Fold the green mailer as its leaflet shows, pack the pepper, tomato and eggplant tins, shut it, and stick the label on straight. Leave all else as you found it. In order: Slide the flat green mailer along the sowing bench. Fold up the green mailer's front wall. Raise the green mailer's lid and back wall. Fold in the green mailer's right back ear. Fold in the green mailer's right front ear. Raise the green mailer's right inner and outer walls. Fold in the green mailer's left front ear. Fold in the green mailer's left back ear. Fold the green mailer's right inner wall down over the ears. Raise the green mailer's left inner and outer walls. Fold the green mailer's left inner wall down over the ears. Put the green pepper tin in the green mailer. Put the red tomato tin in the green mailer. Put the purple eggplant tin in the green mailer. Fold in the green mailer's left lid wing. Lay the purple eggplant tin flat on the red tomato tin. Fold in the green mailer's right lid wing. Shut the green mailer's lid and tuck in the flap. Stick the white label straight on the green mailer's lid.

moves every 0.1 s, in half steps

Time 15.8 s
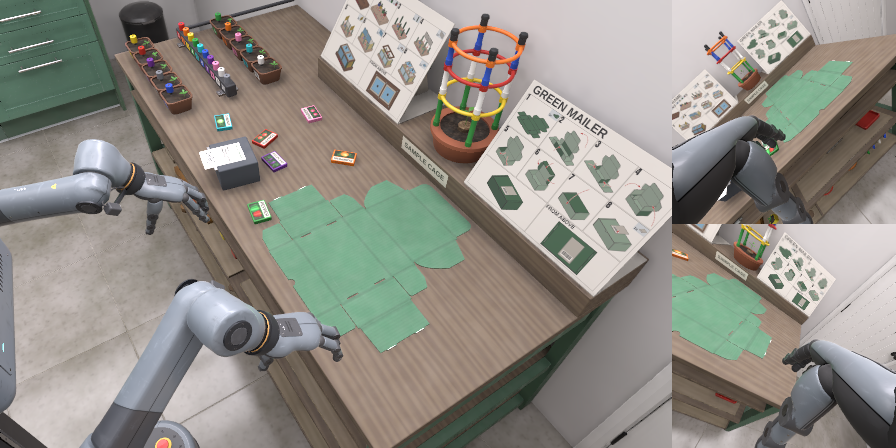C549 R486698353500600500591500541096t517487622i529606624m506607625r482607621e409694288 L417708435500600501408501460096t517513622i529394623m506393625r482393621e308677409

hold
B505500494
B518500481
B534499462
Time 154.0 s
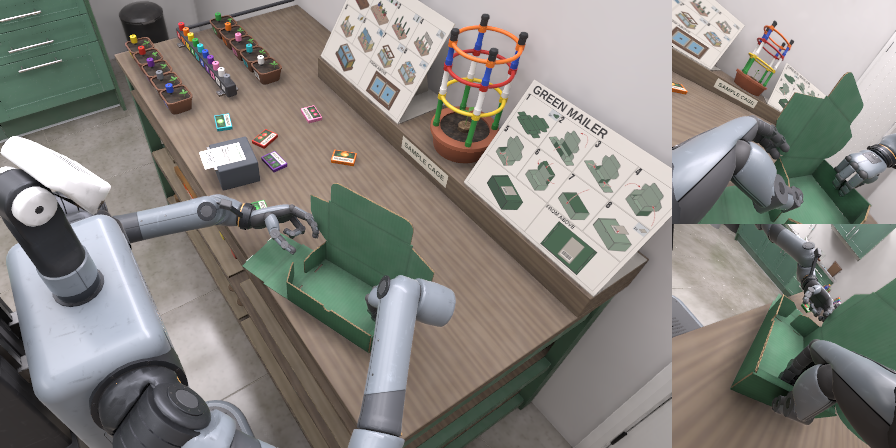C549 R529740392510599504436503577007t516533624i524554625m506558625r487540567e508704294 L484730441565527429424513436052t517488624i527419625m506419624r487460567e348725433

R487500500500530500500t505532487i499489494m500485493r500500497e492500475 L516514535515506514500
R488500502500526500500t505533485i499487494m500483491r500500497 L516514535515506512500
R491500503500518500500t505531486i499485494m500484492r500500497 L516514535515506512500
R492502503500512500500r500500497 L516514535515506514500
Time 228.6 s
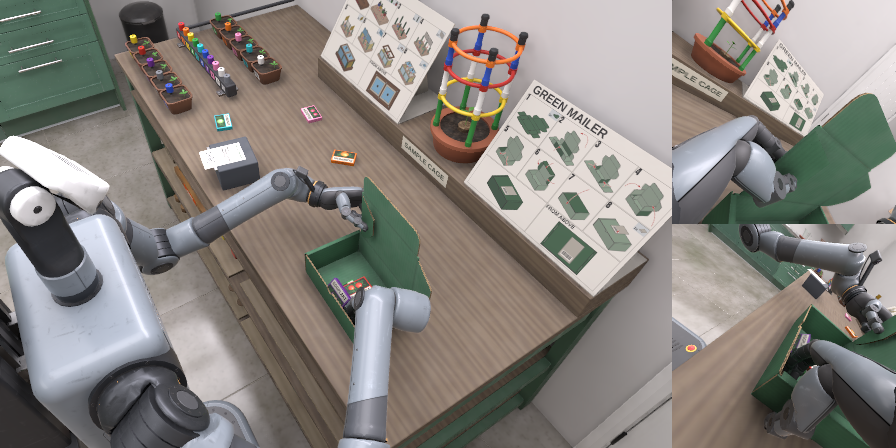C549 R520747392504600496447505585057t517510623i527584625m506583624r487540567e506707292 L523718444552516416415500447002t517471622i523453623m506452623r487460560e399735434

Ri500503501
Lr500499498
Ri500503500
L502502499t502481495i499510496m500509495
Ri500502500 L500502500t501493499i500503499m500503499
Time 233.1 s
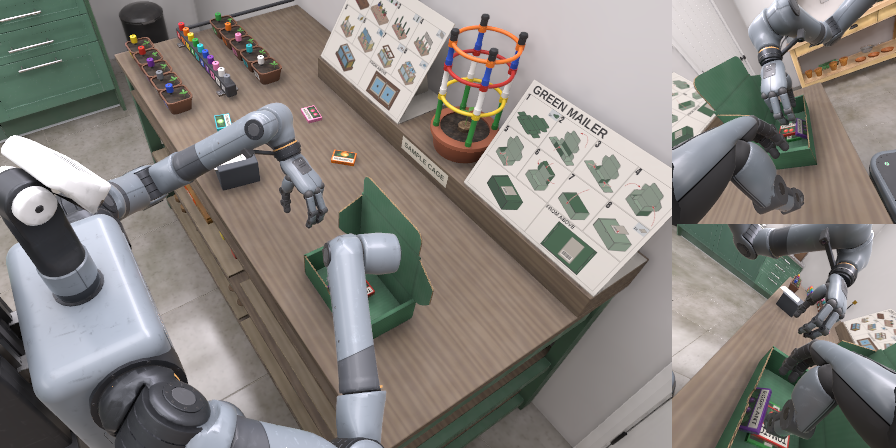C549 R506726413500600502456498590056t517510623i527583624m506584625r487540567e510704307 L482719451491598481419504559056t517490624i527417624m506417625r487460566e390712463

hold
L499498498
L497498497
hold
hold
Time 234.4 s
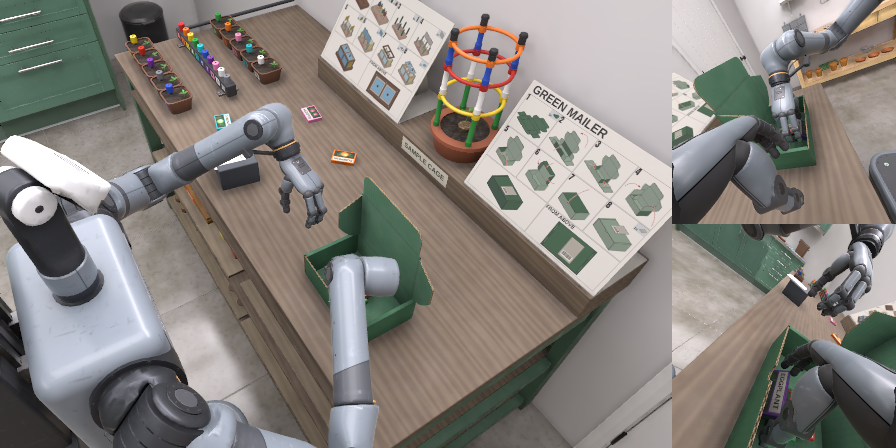C549 R507743412499600502457498590084t517496623i528597624m506596625r487540567e507710305 L482719450490598480419504559056t517490624i527417624m506417625r487460566e390712463

R500506500
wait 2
Rt500504500i500496500m500498500
Rt500510500i499491500m500492500
Rt500513500i499487500m500488500
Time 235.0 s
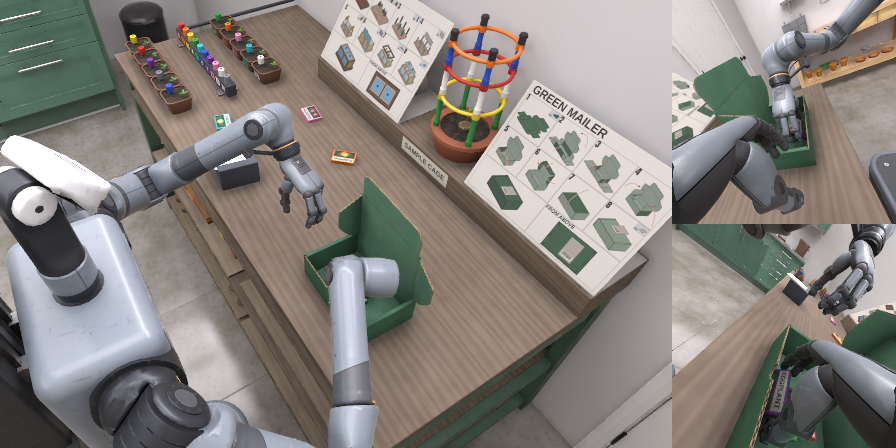C549 R507743413499600502457498590076t517501623i528592624m506594625r487540567e506710305 L482719450491598480419504559056t517490624i527417624m506417625r487460566e390712463

Rt500512500i499489500m500488500
Rt500500501i500499500m500495500
Rt500501500i500499500m500500499
Rt501508500i500496500m500499499r500500499
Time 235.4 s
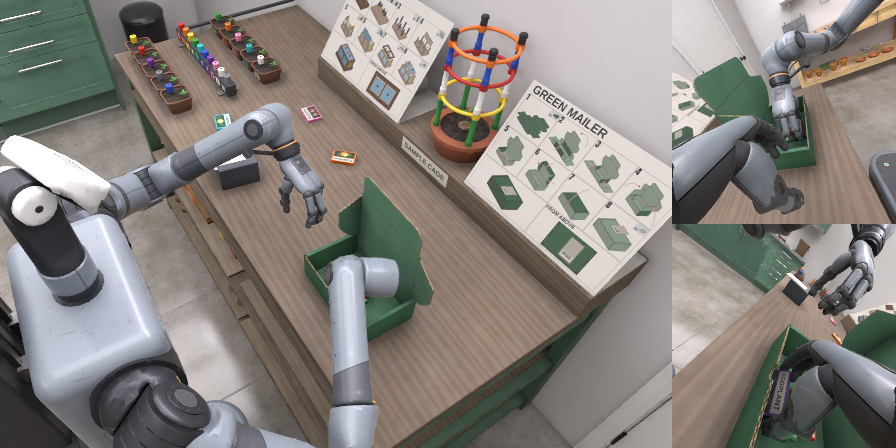C549 R507743413499600502457498590065t516505624i527588624m506584625r487540567e506710305 L482719450491598480419504559056t517490624i527417624m506417625r487460566e390712463

Rt501515499i499492500m500496499r500500497
Rt501518499i499490500m500493499
Ri499489500r500500497
Rt502517499i499486500m500496500r500500497
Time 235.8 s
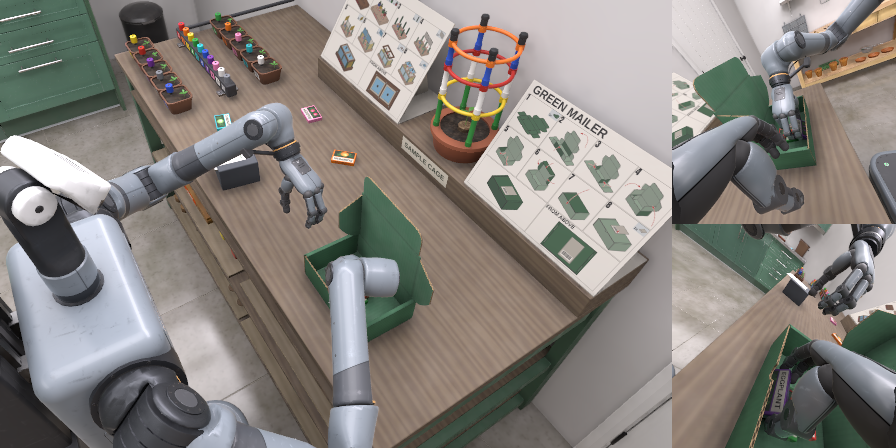C549 R507743412499600502457498590059t516508623i527588624m506579623r487540564e506710305 L482719450491598480419504559056t517490624i527417624m506417625r487460566e390712463

Rr500500497
Rt503517499r500500497
hold
Rm500499500r500500497
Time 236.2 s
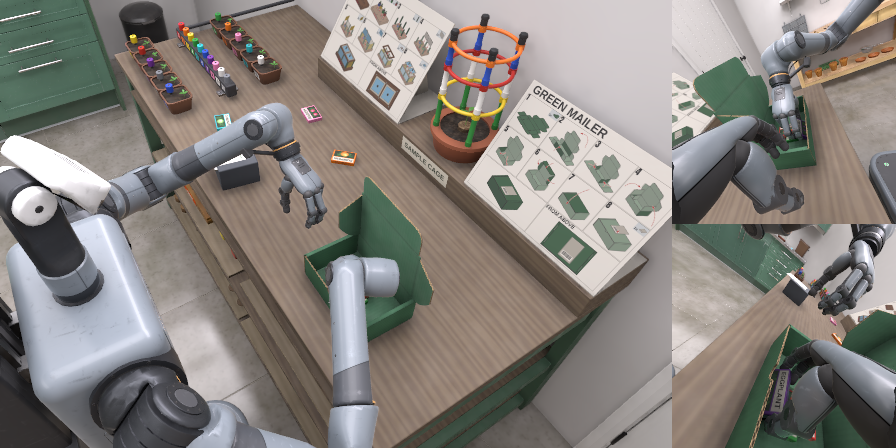C549 R507743412499600502457498590058t516509624i527588625m506578624r487540560e506710305 L482719450491598480419504559056t517490624i527417624m506417625r487460566e390712463

hold
R501498502
R503486503r500501499
R508470506
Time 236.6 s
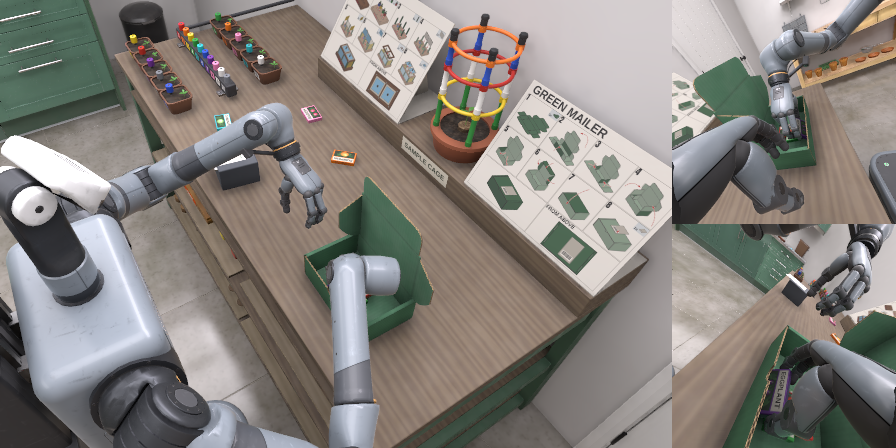C549 R507742413499600502457498590058t516509624i527589625m506578624r487540558e507709305 L482719450491598480419504559056t517490624i527417624m506417625r487460566e390712463

R515462506
R521464506r500501499
R530476507
R535488509
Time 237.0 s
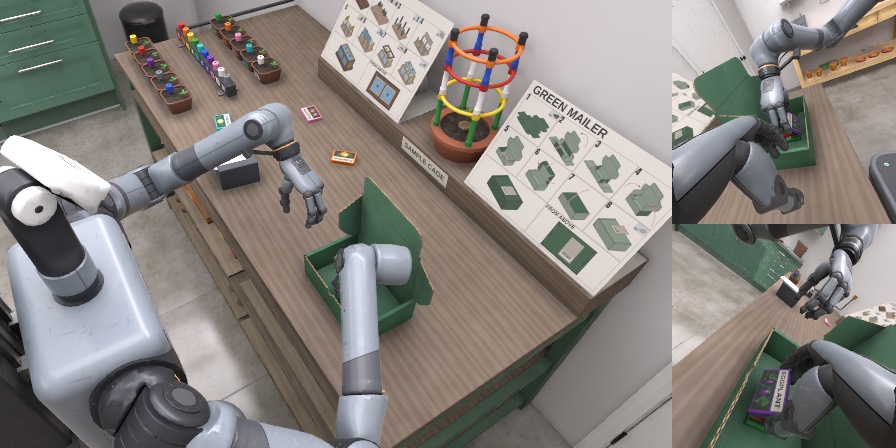C549 R513735414499600502457498590058t516509624i527589625m506578624r487542557e509706308 L482719450491598480419504559056t517490624i527417624m506417625r487460566e390712463

R522496507
R508500504
hold
hold
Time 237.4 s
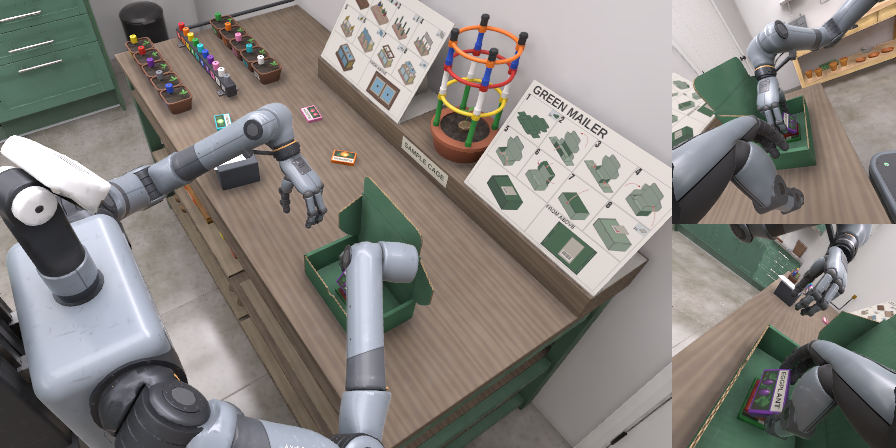C549 R515735415499600502457498590058t516509624i527589625m506578624r487542557e510705309 L482719450491598480419504559056t517490624i527417624m506417625r487460566e390712463

R500506500
R502512499
R504512501
R508510504
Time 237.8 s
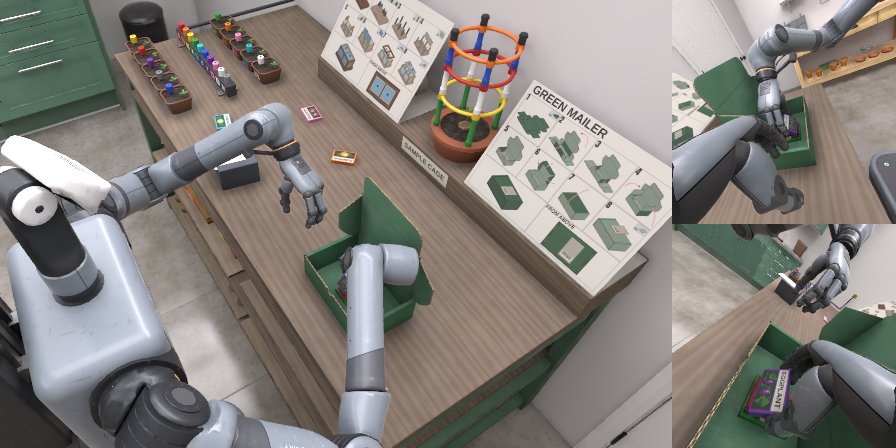C549 R516737415499600502457498590058t516509624i527589625m506578624r487542557e509706309 L482719450491598480419504559056t517490624i527417624m506417625r487460566e390712463

R508508504
R508510504
R508512504
R505512503
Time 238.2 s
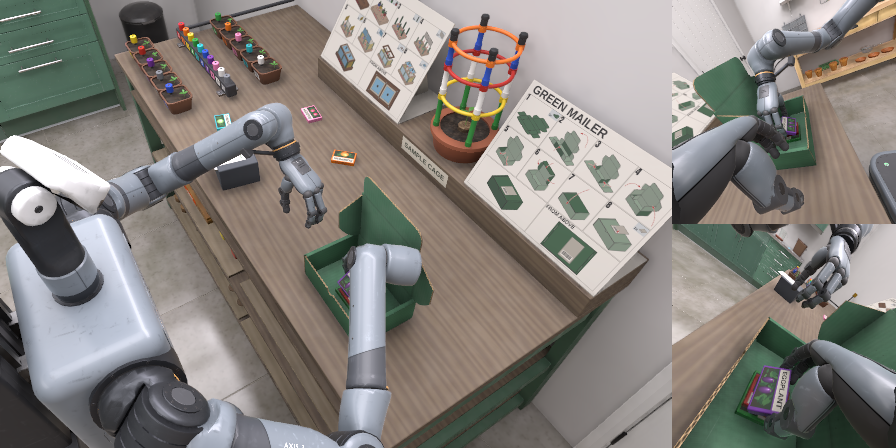C549 R517739416499600501457498590058t516509624i527589625m506579624r487542557e509706310 L482719450491598480419504559056t517490624i527417624m506417625r487460566e390712463

R505512503
R503512501
R503510501
R502510499
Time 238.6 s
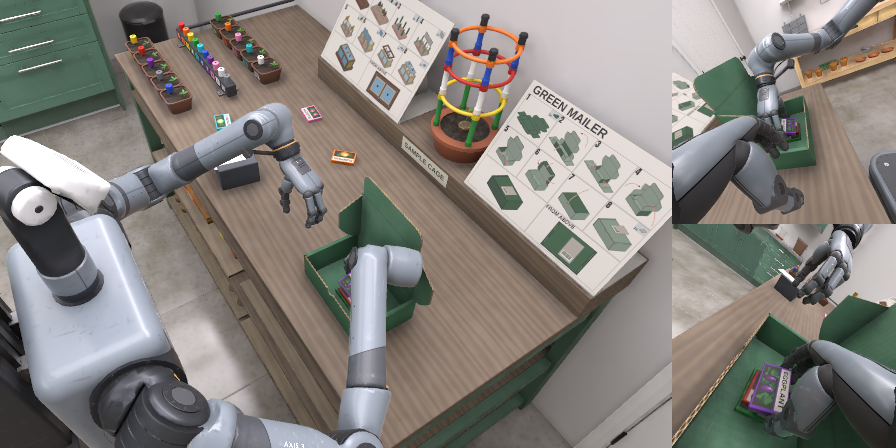C549 R518740417499600501457498590058t516509624i527589625m506579624r487542557e509706311 L482719450491598480419504559056t517490624i527417624m506417625r487460566e390712463

hold
hold
hold
R498504501
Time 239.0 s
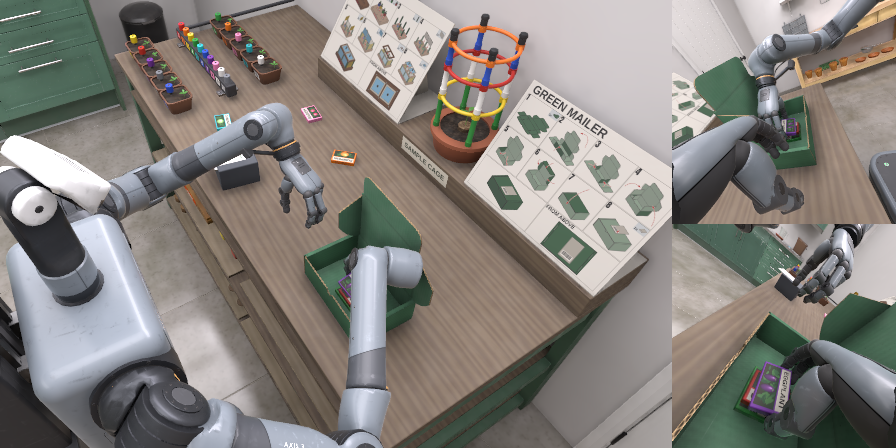C549 R518741417499600501457498590058t516509624i527589625m506579624r487542557e509707311 L482719450491598480419504559056t517490624i527417624m506417625r487460566e390712463

R497506499
R499506498
hold
hold
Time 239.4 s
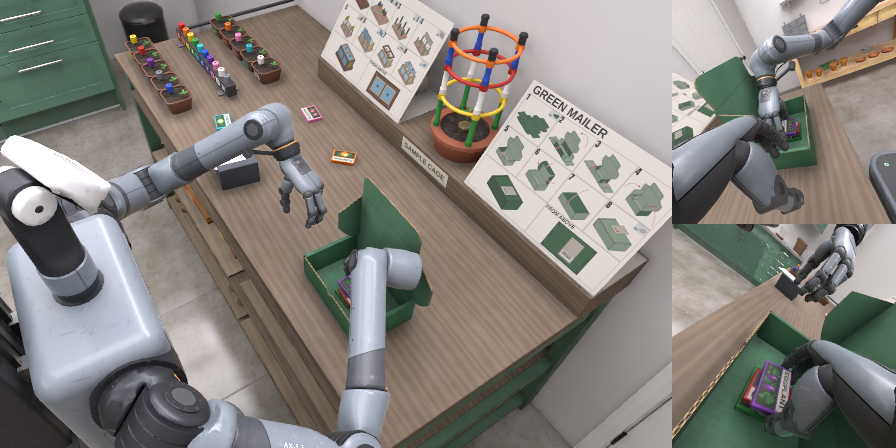C549 R518742417499600502457498590058t516509624i527589625m506578624r487542557e509707311 L482719450491598480419504559056t517490624i527417624m506417625r487460566e390712463

hold
Rt502508500i499493500m500499500
Rt501500500i500499500m500501500
Rt500499500i500501500
Rt500498500i500501500m500502500
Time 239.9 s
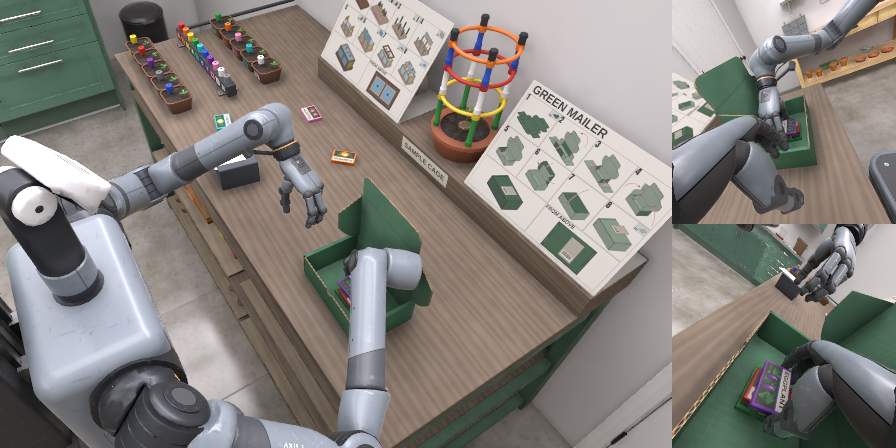C549 R518742417499600501457498590061t517508624i528590624m506579624r487542557e508707311 L482719450491598480419504559056t517490624i527417624m506417625r487460566e390712463

Rt500498500i500502500m500503500
Rt500498500i500502500m500503500
Rt500493500i501508500m500513500r500499504
Rt500491500m500514500r500499505
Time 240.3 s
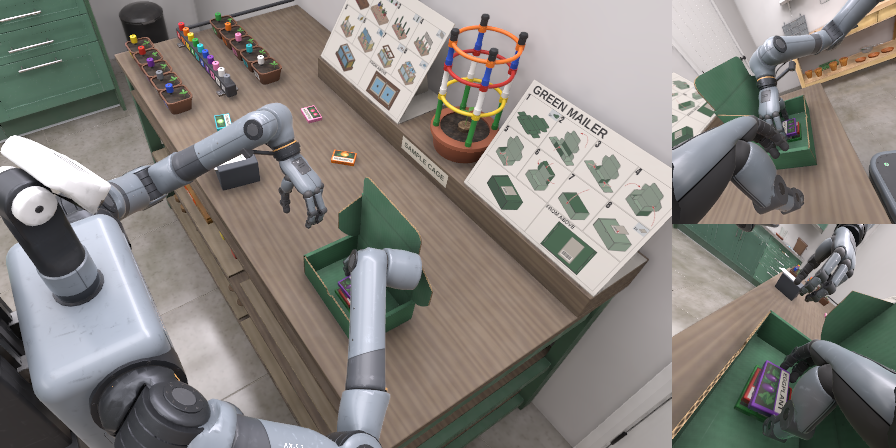C549 R518742417499600502457498590069t516504624i528595625m506585624r487541558e508707311 L482719450491598480419504559056t517490624i527417624m506417625r487460566e390712463

Rt500493500i500504500m500511500r500499505
Ri500499500r500499506
Ri500497500
Rr500500503
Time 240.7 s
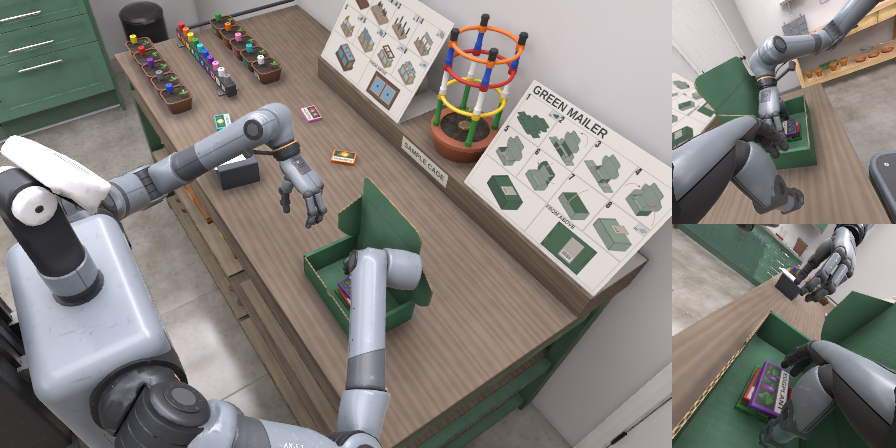C549 R518742417499600502457498590083t516497624i528597625m506596624r487540565e508707311 L482719450491598480419504559056t517490624i527417624m506417625r487460566e390712463

hold
Rr500500501
hold
R495482497t501495500i501505500m500506500
R492452494i500503501
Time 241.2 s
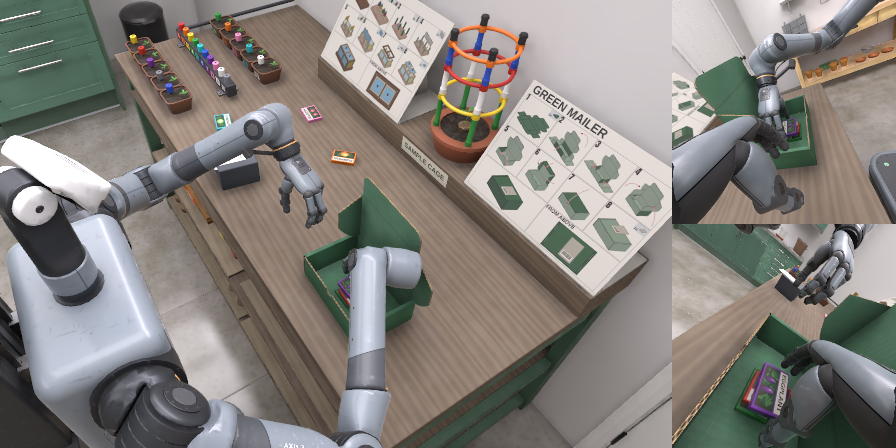C549 R517739416499600502457498590089t517494624i528599625m506599625r487540567e509707310 L482719450490598480419504559056t517490624i527417624m506417625r487460566e390712463

R485426482500502500500i500503500
R480414465499504503500t500499500i500502500
R489428443500508506500e510476448
R513454420499512509500
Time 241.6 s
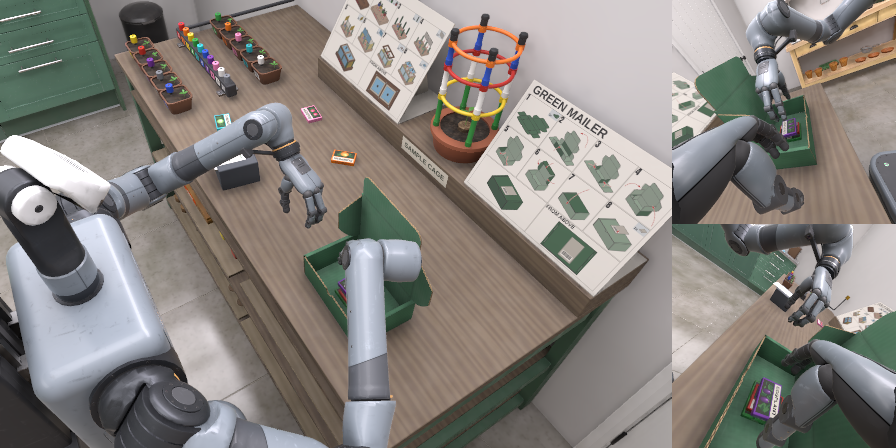C549 R515723407497600502461497592093t517492623i529602625m506602624r487540567e511702304 L481719450491598480419504559056t517490624i527417624m506417625r487460566e390712463

R533476404496516514500
R542484401495518516500
R545488402497518516500 L507502489504508499500
R546490400496518514500 L517508469511520496500
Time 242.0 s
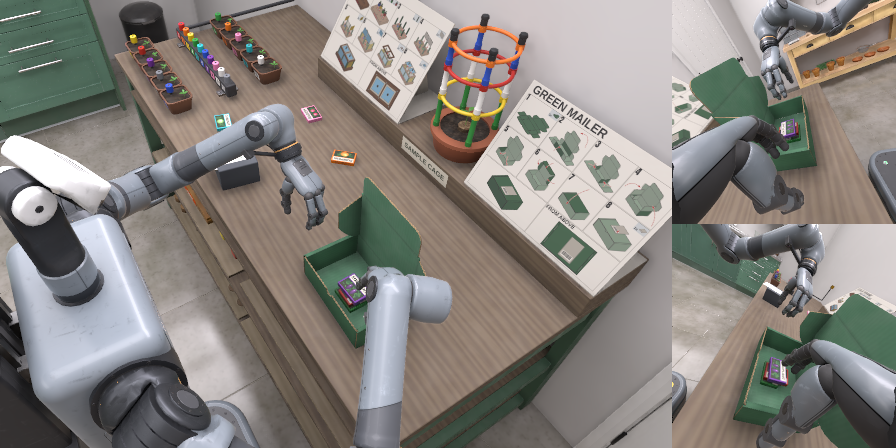C549 R523720386487599501474496596093t517492623i529602625m506602624r487540567e508700286 L483719449491598483422503562056t517490624i527417624m506417625r487460566e391712463

R547492408496518518500 L527512455517528494500
R548492424497522522500 L529514450519532494500
R548494443500524525500 L529516450519532494500
R544496462503524528500 L528520451516530492500
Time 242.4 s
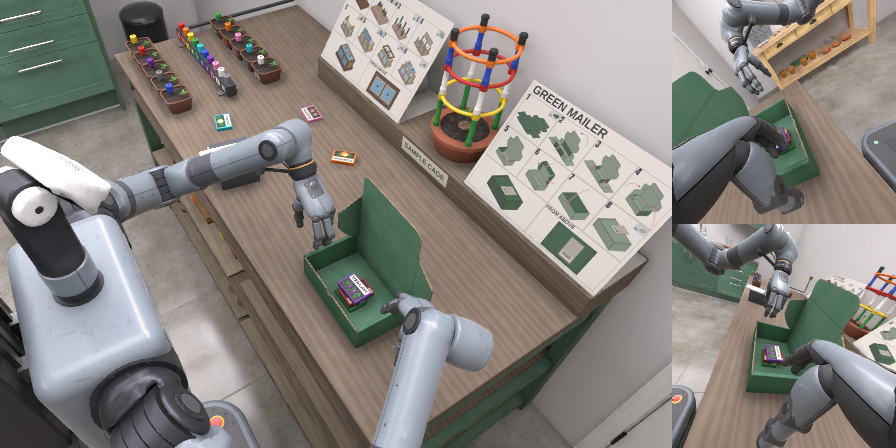C549 R532718371471596504491493599093t517492623i529602625m506602624r487540567e504697275 L489723438493600499438497579056t517490624i527417624m506417625r487460566e399711463

R540498476503524528500 L524534460515526493500
R537500483503524528500 L520558472509518497500
R536500488503522528500 L516574484506510498500
R537500490503522528500 L513578494
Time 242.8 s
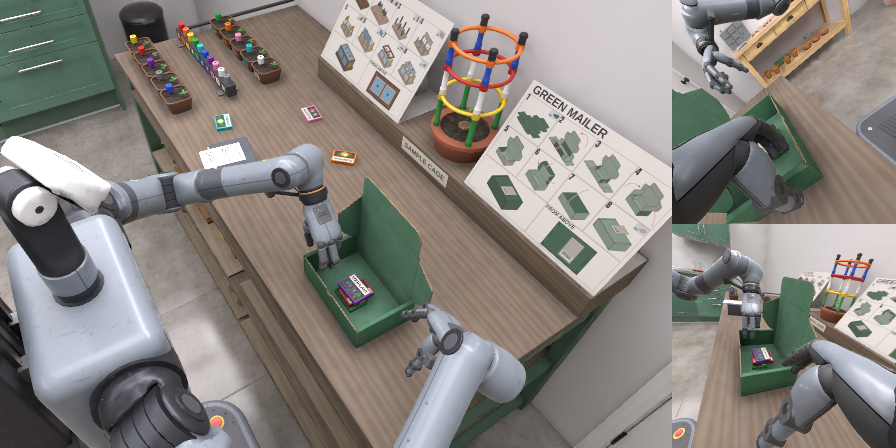C549 R540717368452587513510491599093t517492623i529602625m506602624r487540567e503698274 L493736433495600506448493585056t517490624i527417624m506417625r487460566e403713461

R535500492503524528500 L510572499
R536502494505524528500 L510558503
R537502496506524525500 L508544504
R536500500506524525500 L508534504
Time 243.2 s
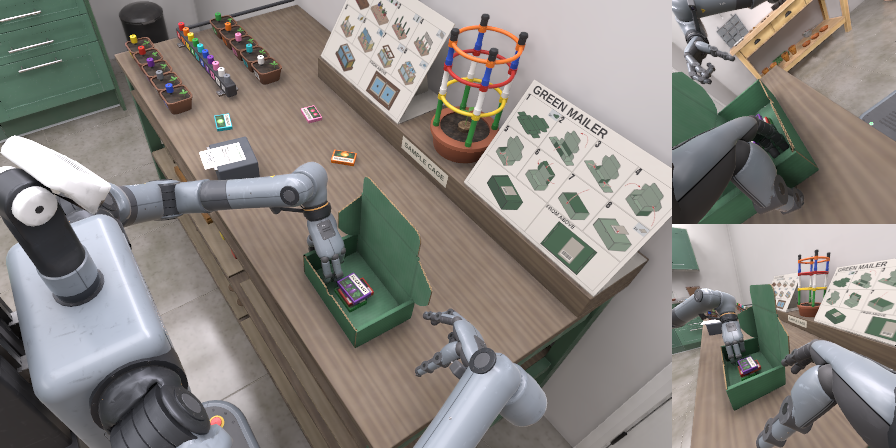C549 R547717367439575526530491595093t517492623i529602625m506602624r487540567e503700276 L495747434496600506448493585056t517490624i527417624m506417625r487460565e402716458

R535502503507524527500 L506520504r500500501
R535502509509524527500 L501512504
R537504515510526524500
R537506521510526524500 Li500500501
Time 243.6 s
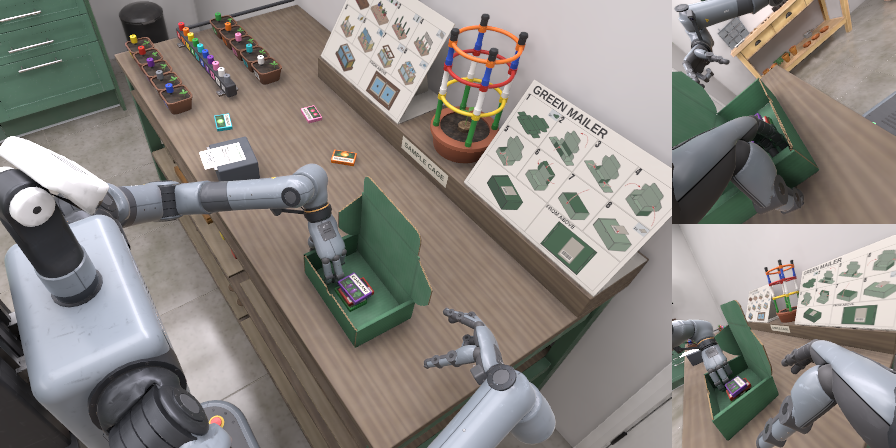C549 R555717370433560543549492587093t517492623i529602625m506602624r487540567e503703279 L496748434497600505448494586055t517489624i527417624m506418624r487460567e402717458

R538506525512526523500 Lm500498501
R536506532514526523500
R536506536515526520500
R536506538515528520500 Lm500497501
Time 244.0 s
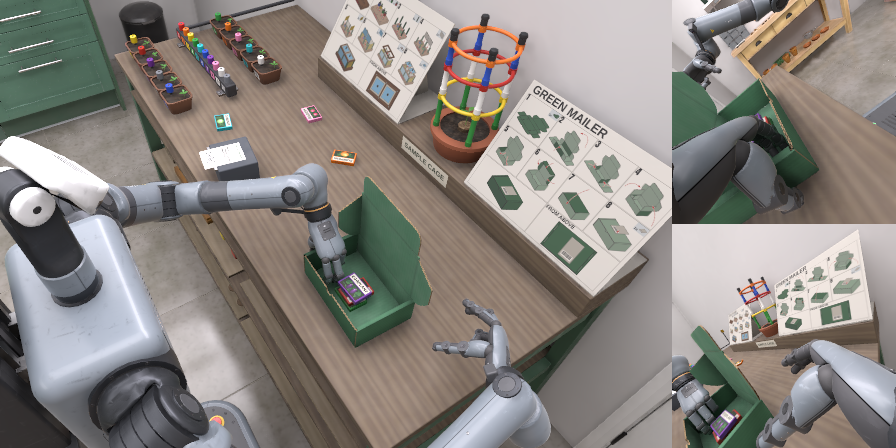C549 R562717378434543562566493575093t517492623i529602625m506602624r487540567e503707283 L496748434497600504448495586055t517489624i527417625m506418624r487460567e402717458

R536506538515528520500
R536508536513526521500e496514514
R534508539513526521500e497514516
R532506544515528520500e494518519
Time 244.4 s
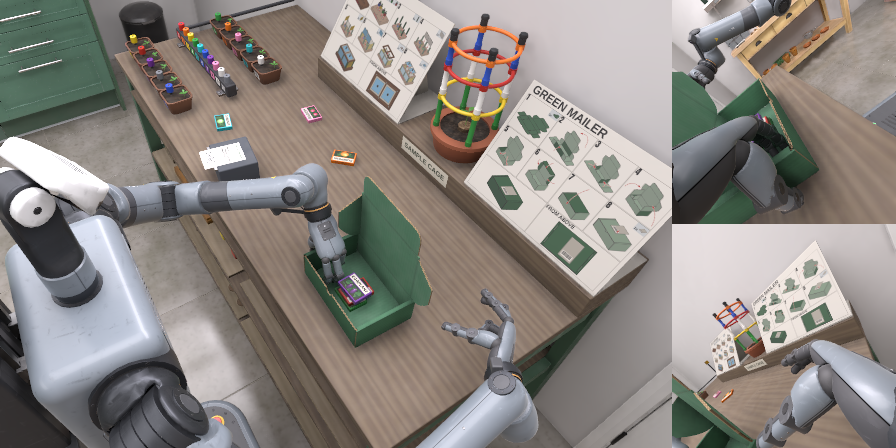C549 R570717387443526578580497560093t517492623i529602625m506602624r487540567e502710287 L496748434497600504448495586055t517489624i527417625m506418624r487460567e402717458

R514506559512522517500 Lm500496501
R487504580508514510500
R477500575 Li500499500
R488502538
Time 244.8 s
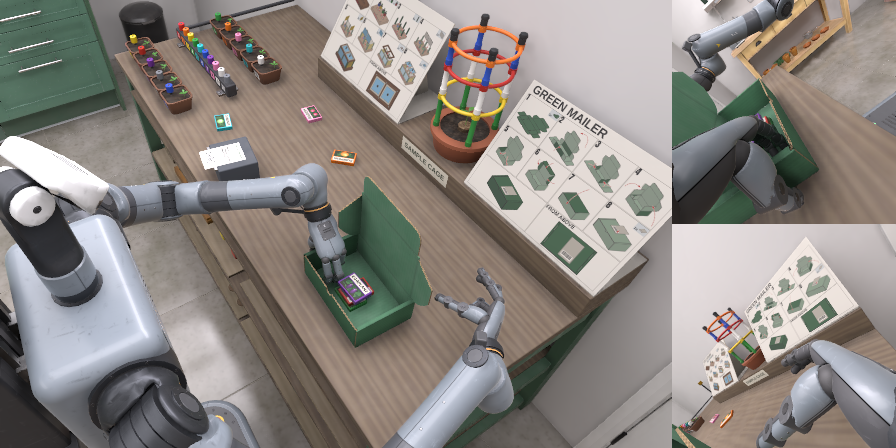C549 R568717401448518584585499553093t517492623i529602625m506602624r487540567e501714292 L496748434497600504448495586055t517489624i527417625m506418624r487460567e402717458

R499502509 Lm500496501
hold
Lm500495501
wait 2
R504504501
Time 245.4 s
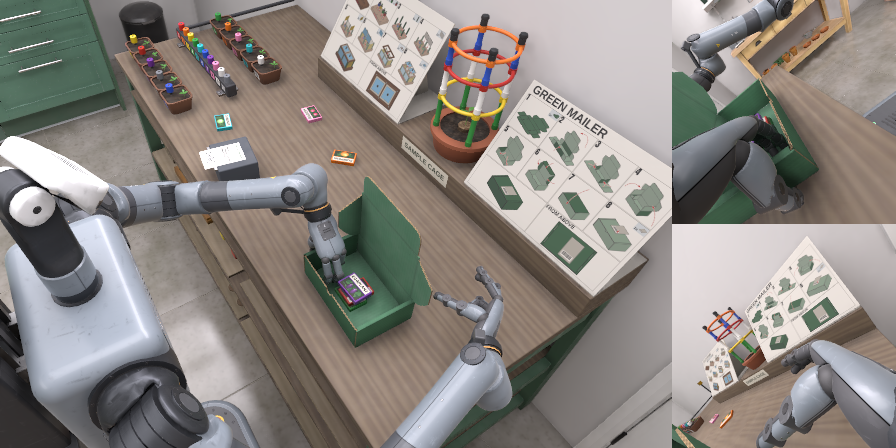C549 R568717401448518584585499552093t517492623i529602625m506602624r487540567e501714293 L496748434497600505448495586055t517489624i527417625m506418624r487460567e402717458

Lr500500499
R503504503
Lm500494501
hold
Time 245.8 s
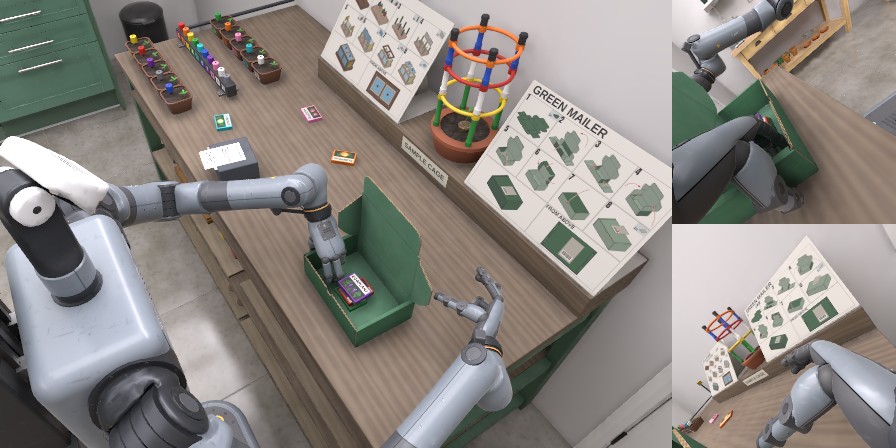C549 R568718401448518584585499552093t517492623i529602625m506602624r487540567e501714293 L496748434497600504448495586055t517489624i527417625m506418624r487460566e402717458

R500500500t500503500i500497500m500497500
R487500494t500505500i500495500m500495500
R474502486t500505500i500496500m500495500
R460502482t500505500i500496500m500495500 Lr500500501
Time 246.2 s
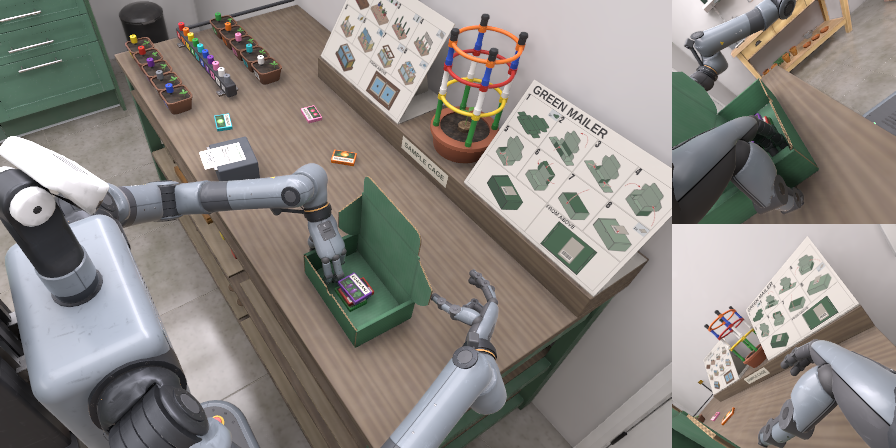C549 R564718399449518584585500552083t517497624i528597625m506597624r487540567e499715290 L496748434497600504448495586056t517489624i527417625m506417624r487460566e402717458

R449502481t500505500i500496500m500495500
R445502487t500505500i500496500m500495500e474502450
R444500498501500502500t500505500i500496500m500495500
R449500511t500504500i500496500m500495500 Lm500494502
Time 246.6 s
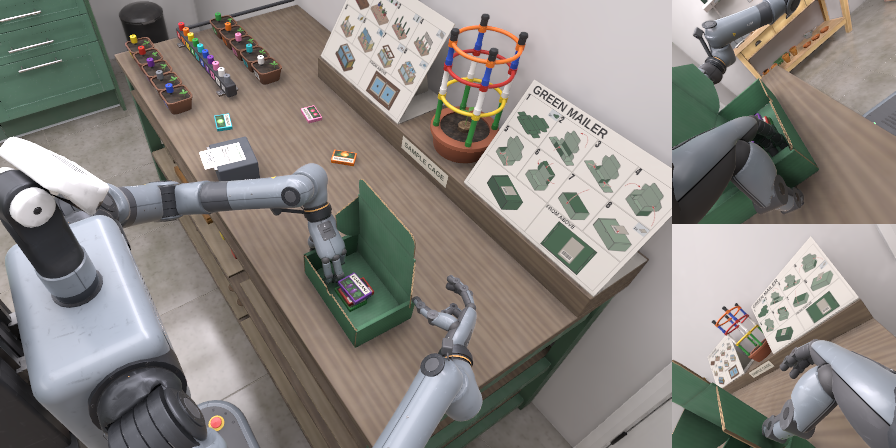C549 R552718397449518584585500552069t516506624i528591625m506590624r487540567e494715279 L496748434497600505448495586055t517489624i527417625m506417624r487460567e402717458

R452502521t500504500i500496500m500495500
R458500525t501504500i500496500m500495500 Lm500493502
R467500526t501504500i500496500m500495500
R475502525t501504500i500496500m500495500
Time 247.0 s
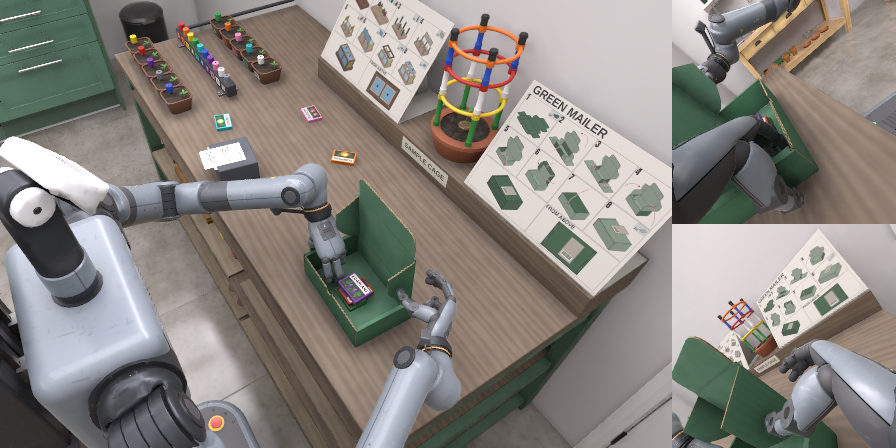C549 R543718401449518584585500552057t516512624i527586625m506584624r487540567e492715277 L496748434497600505448495586055t517489624i527417625m506417625r487460567e402717458

R481502525t501503500i500496500m500495500
R493502522500500500500t500503500i500496500m500495500
R502502518t500503500i500496500m500495500
R505504515t500504500i500496500m500495500 Li500501500
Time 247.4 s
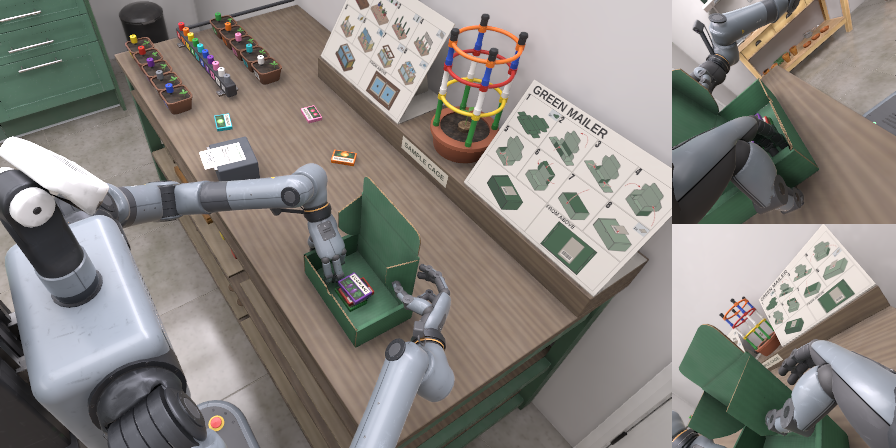C549 R542718405448518584585500553048t517515623i527581625m506578624r487540567e493715278 L496748434497600505448495585056t517489624i527417625m506417625r487460567e402717458

R504504511i500495500m500495500 Lm500493501
R505502509t500504500i500495500m500495500
R505502509t500498500i499495500m500495500
R501502508i499494500m500495500
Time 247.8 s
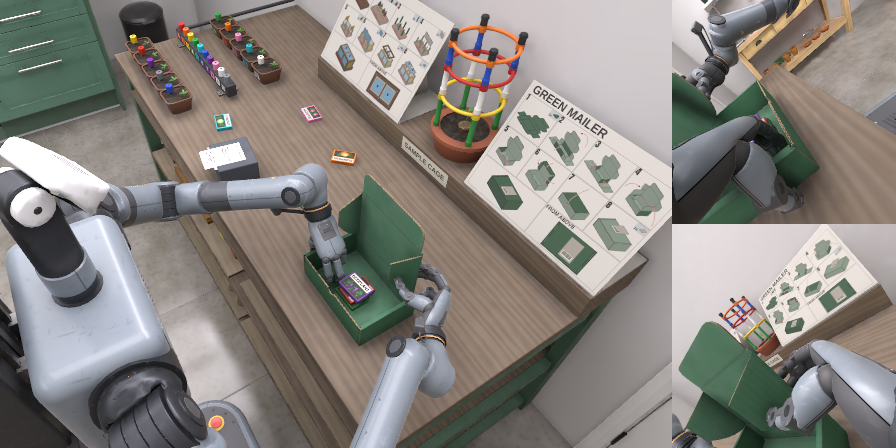C549 R542718406448518584585500552040t517516623i526575625m506571624r487540567e494715280 L496748434497600505448495585057t517489624i527417625m506415624r487460567e402717458

R498502507i499494500m500495500
R498500507i499494500m500495500
R499500509i499494500m500498500 Lm500497502
R499502509i499494500m500501500 Lm500498502
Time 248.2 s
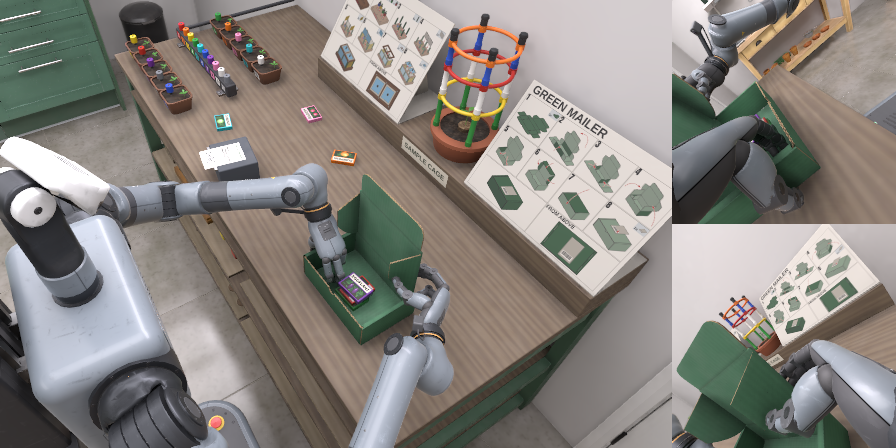C549 R542718408448518584585500552037t516514623i525567625m506568625r487540567e495715280 L496748434497600505448495585056t517489624i527418625m506415624r487460567e402717458

R501502508i499494500 Li500499500
R501502508t501507500i500497499m500497499 Lm500498502
R501502508t502519497i499492497m500491497r500501498
R501502508t503530493i499487495m500486495r500500497
